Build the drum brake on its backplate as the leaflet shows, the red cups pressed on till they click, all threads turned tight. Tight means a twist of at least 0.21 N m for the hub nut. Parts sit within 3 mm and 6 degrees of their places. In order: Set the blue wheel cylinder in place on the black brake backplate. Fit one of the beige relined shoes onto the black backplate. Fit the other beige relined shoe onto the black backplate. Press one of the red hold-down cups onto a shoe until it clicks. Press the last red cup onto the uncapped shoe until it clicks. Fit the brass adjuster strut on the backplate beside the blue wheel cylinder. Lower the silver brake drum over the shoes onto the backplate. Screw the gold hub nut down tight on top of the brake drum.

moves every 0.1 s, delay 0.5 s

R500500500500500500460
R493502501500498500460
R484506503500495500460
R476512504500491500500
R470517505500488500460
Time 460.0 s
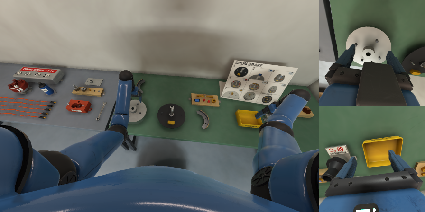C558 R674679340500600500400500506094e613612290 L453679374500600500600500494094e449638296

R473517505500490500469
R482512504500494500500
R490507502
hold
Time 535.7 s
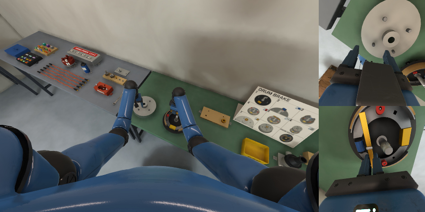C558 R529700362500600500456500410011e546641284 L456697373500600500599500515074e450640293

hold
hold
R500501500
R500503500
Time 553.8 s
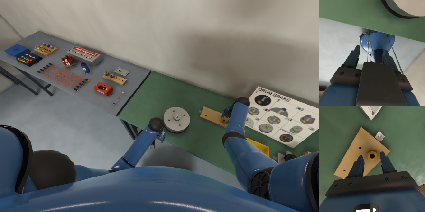C558 R627711352500600500538500407048e584635287 L496700311500600500591500459068e447652249

hold
hold
R500500500500500500460
R500500500500500500460
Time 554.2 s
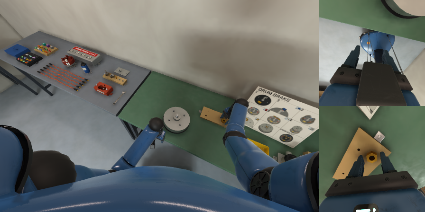C558 R627715352500600500535500406048e585634288 L496700311500600500591500458068e448652249

R500500500500500500460
hold
R500500500500500500460
R500500500500500500469
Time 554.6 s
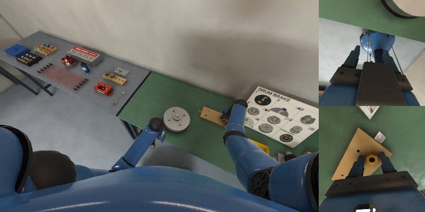C558 R627717352500600500535500406048e585633288 L496700311500600500591500458068e448652249

hold
hold
hold
hold
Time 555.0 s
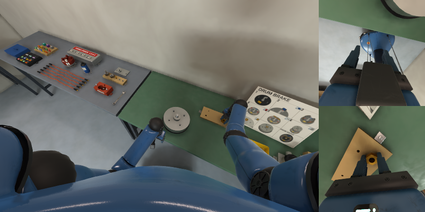C558 R627717352500600500535500406029e585633288 L496700311500600500591500458068e448652249

R498490499
R493480499
R478476500501496500500
R462476500500491500500
R454477499500487500500
R452479499500484500500
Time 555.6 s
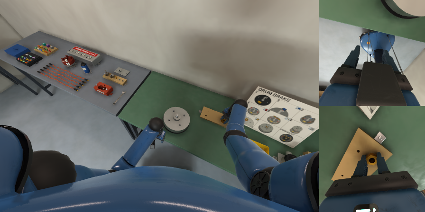C558 R627716352500600499535500406029e585633289 L496700311500600500591500458068e448652249

R453481499499483501500
R455483500499482501500
R457484500500482500500
R458485500500482500500
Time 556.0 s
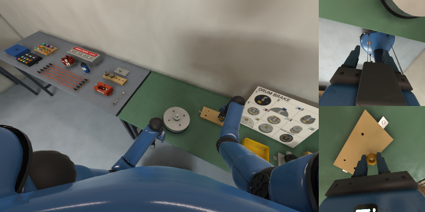C558 R615706352500600500543500410029e578639283 L496700311500600500591500458068e447652249

R458486499500482501500
R459486499500482501500
R459486499500483500500
R459486500500483500500
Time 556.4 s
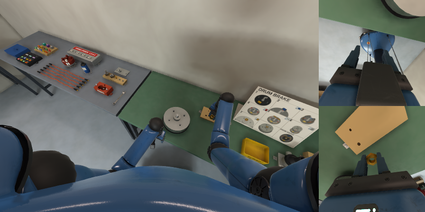C558 R595698351501600500566500425029e568644277 L496700311500600499591500458068e448652249

R458487500499482501500
R457488499499482501500
R454488499500483500500
R452488499500484500500
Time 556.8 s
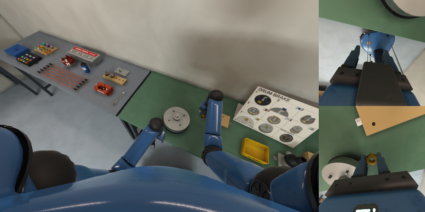C558 R576691351500600500584500445029e562646274 L496700311500600500591500458068e448652249

R453490499500486501500
R457494500500489501500
R466499500500494500500
R476504500500498500500
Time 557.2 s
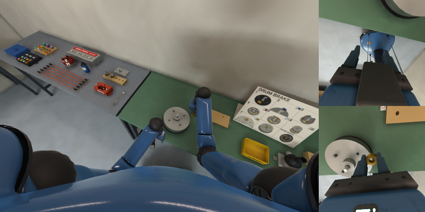C558 R557686351500600500595500470029e556647273 L496700311500600500591500458068e448652249

R487507500500499501500
R495508499
R499506499
R500503500
